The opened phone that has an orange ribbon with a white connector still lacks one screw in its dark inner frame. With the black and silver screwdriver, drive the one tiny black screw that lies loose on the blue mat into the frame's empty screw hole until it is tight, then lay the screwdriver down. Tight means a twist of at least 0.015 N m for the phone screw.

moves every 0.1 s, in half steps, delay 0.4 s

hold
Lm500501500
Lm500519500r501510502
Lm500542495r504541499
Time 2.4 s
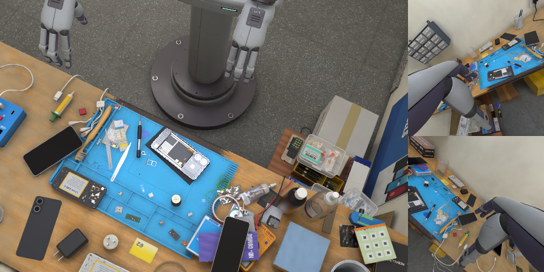C568 R433720396500600500471500404105t516488636i528615637m505616638r482616634 L533719390499600500528500596105t517512636i528385637m505384638r482384634

Lm500564476r506569479
Li500501500m500559461r505569459
Lr503542463
hold
Lr500505490
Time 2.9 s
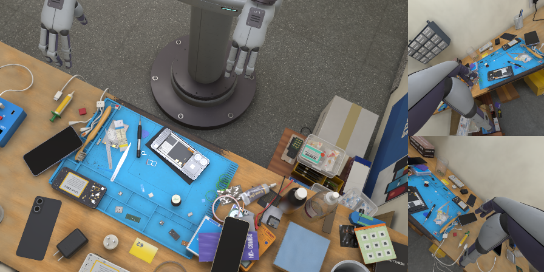C568 R433720396500600500472500404105t516488636i528615637m506616638r482616634 L533719390499600500528500596101t517512636i528385637m505404638r484398636

Li500501500r500503491
L494506496500504500500t500494501i499509501r500502493
L485514492500510500500t500489501i499514501
L471526485500516500500t500488501i499514501
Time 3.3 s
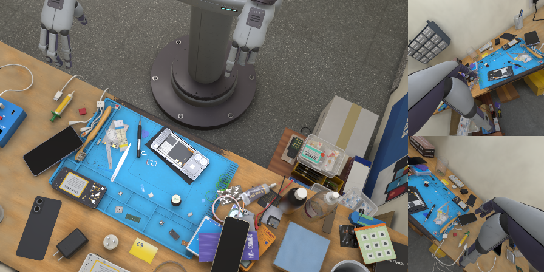C568 R433720396500600500472500404105t516488636i528615637m506616638r482616634 L533719390499600500528500596071t517512636i528386637m505463600r489467596

L456536479500524500500t500488500i499512498
L444546472500532500500t500490498i499511490
L438552468500536500500t500490492i499511482
L435554467500536500500t500489485i499512479
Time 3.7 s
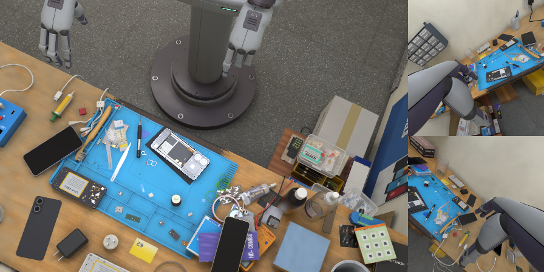C568 R433720396500600500472500404105t516488636i528615637m506616638r482616634 L531721389499600500532500595057t517504637i527397638m506463599r489469588

L435554467500538500500t500487482i499511485
L435554467499538503500t500488485i499511492
L437552466499536503500t500490490i499509497
L439552466500536500500t500491495
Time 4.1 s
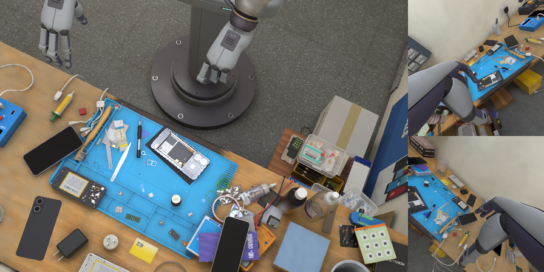C568 R433720396500600500472500404105t516488636i528615637m506616638r482616634 L520730384500600500551500586038t517492635i526411629m505463599r489469588

L435552467499538498500t500491497i500505500
L434554470500538500500t500496499i500504500
L434554470500538500500t500497500
L435554467498538501500i500502500
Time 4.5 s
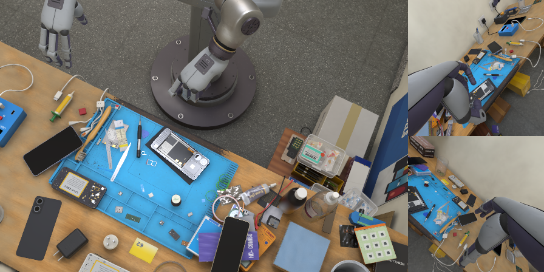C568 R433720396500600500472500404105t516488636i528615637m505616638r482616634 L506742377499600500573500569015t517476615i525425614m506463599r489469588

L435554467498538501500t500502500i500501500
L435554467501538502500t500498498i499505498m500501497r500501498
L434554466501538502500t500498500i500500501m500501500r500500501
L442552468498534501500t501496499i500503499m500501498r500500499
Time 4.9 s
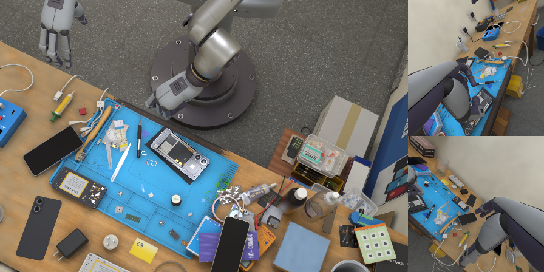C568 R433720396500600500472500404105t516488636i528615637m506616638r482616634 L490755369500600500590499543005t517469613i525430614m505463599r489469588

L454548474498526501500t500500501i500498501m500500501r500500501
L457548476500522500500
L471552483498516501500r500500501
L488558493
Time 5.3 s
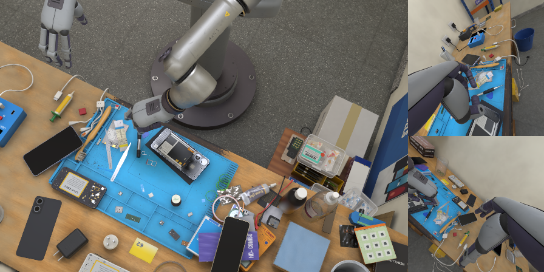C568 R433720396500600500472500404105t516488636i528615637m505616638r482616634 L476767362500600501599499516002t517467613i525433614m505464598r489470588

L497548495
L498540496
L501522497
hold
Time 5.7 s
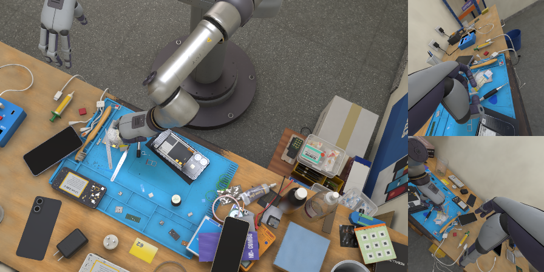C568 R433720396500600500472500404105t516488636i528615637m506616638r482616634 L469778359501600500600499501002t517467613i525432614m505464598r489470588

L500498500500500500500
hold
hold
L500504504
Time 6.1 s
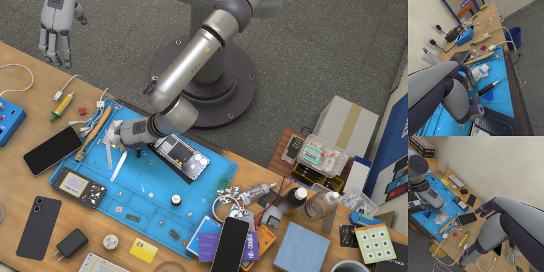C568 R433720396500600500472500404105t516488636i528615637m505616638r482616634 L469786359500600500600500501003t517467613i525432614m506464598r489470588

L501510511
L502514513
L501518506
L501516502
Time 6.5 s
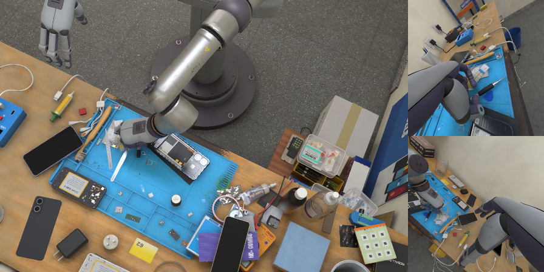C568 R433720396500600500472500404105t516488636i528615637m505616638r482616634 L469786359500600500600500501003t517467613i525432614m505464598r489470588

L501514502
L503514501
L502510499501500502500
Lt499501500
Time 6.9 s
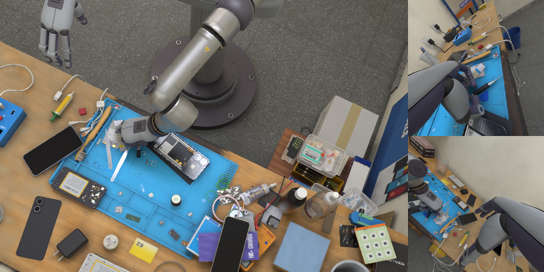C568 R433720396500600500472500404105t516488636i528615637m505616638r482616634 L469788360500600500600500501003t517467613i525432614m506464598r489470588

hold
Lt499500500i500501500
Lt499496500i499505500
hold
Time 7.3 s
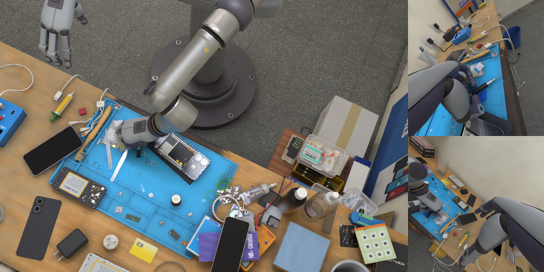C568 R433720396500600500472500404105t516488636i528615637m506616638r482616634 L469790361501600500600499502002t518466613i525432614m506464598r489470588

L502502499t500496500i500505500
Lt500497500i500505500
Lt500497500i500505500
Lt500501500i500500499
Lt500499498i500501498m500500499r500500498
Lt500497498i500503498m500502495r500502495
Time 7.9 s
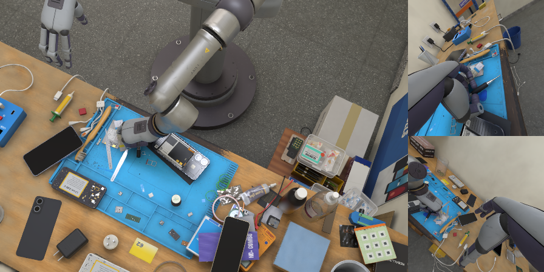C568 R433720396500600500472500404105t516488636i528615637m505616638r482616634 L469790361500600500600500502000t518464613i524436614m506464598r489470588

Li500504498
Lt500496499i499505498m500502495r500501495
Lm500502495r500501495
Lm500502495r500501495
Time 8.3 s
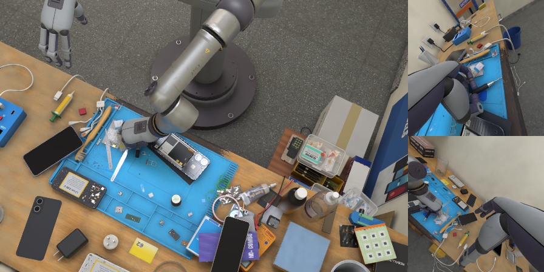C568 R433720396500600500472500404105t516488636i528615637m506616638r482616634 L469790361500600500600500502000t517463613i524438614m505464598r489470588

Lm500502495r500501495
Lm500501495r500501495
Lm500501495r500501495
L499492503502498499500m500501495r500500495
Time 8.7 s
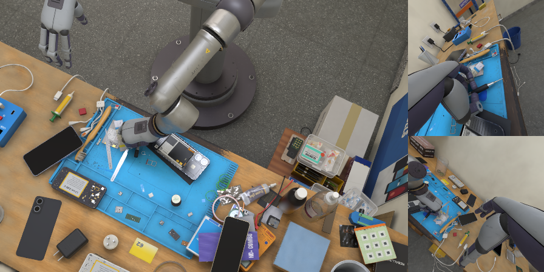C568 R433720396500600500472500404105t516488636i528615637m505616638r482616634 L469790360500600500600500502000t517461613i524439614m505466592r489471582

L498480505504496500500m500501495r500500496
L495474516510488502500
L491480531519480502500t501497497m500500497r500500498
L489490537523476502500
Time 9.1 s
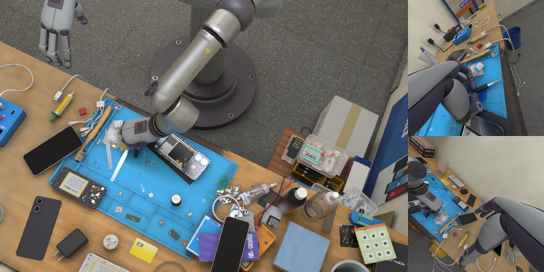C568 R433720396500600500472500404105t516488636i528615637m506616638r482616634 L469790360500600500600500502000t517461613i524439614m505468586r489473576

L490498534526478503500t500497497m500499498
L492506524529482506500
L495516513532490506500
L499518507528494506500
